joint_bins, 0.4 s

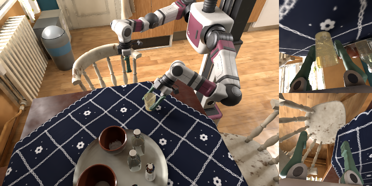R joints 90 -8 26 -164 108 -148, 520 84 65, 0 0 -100, 0 100 0, 100. L joints 14 72 122 -131 83 -129, 452 371 42, 65 21 -73, -31 95 0, 52. Torso joints 533. Camera 562 891 689, -8 -67 -74, -99 17 -4

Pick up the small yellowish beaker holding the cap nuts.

128 128 128 128 128 128 255 130 131 128 131 129 129 115 128
